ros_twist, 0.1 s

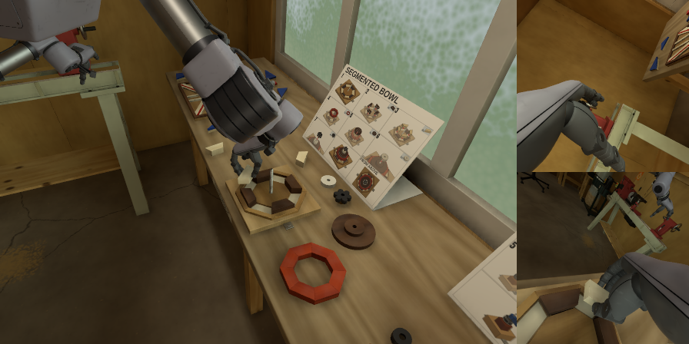R 191 -372 859, 0 0 -100, 4 100 0, 25, tips 14 26 124, 22 66 125, 5 66 125, -12 43 55, -28 40 51. L 398 338 1004, 37 52 -77, -87 -11 -48, 96, tips 15 12 123, 26 -105 124, 5 -106 125, -16 -106 122, -40 -102 103. Base. Camera -474 -651 1461, 72 26 -64, 34 -94 -1

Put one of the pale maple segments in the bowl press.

right_twist: {linear: {x: -0.002, y: 0.000, z: -0.062}, angular: {x: 0.00, y: 0.00, z: 0.07}}
right_gripper: {position: 0.010}
right_thumb: {thumb_x: 0.000, thumb_y: 0.000, thumb_z: 0.000}
right_index: {index_x: 0.000, index_y: 0.000, index_z: 0.000}
right_middle: {middle_x: 0.000, middle_y: 0.000, middle_z: 0.000}
right_ring: {ring_x: 0.000, ring_y: 0.000, ring_z: 0.000}
right_little: {little_x: 0.000, little_y: 0.000, little_z: 0.000}
left_twist: {linear: {x: 0.000, y: 0.000, z: 0.000}, angular: {x: 0.00, y: 0.00, z: 0.00}}
left_gripper: {position: 0.096}
left_thumb: {thumb_x: 0.000, thumb_y: 0.000, thumb_z: 0.000}
left_index: {index_x: 0.000, index_y: 0.000, index_z: 0.000}
left_middle: {middle_x: 0.000, middle_y: 0.000, middle_z: 0.000}
left_ring: {ring_x: 0.000, ring_y: 0.000, ring_z: 0.000}
left_little: {little_x: 0.000, little_y: 0.000, little_z: 0.000}
cmd_vel: {linear: {x: 0.000, y: 0.000}, angular: {z: 0.00}}
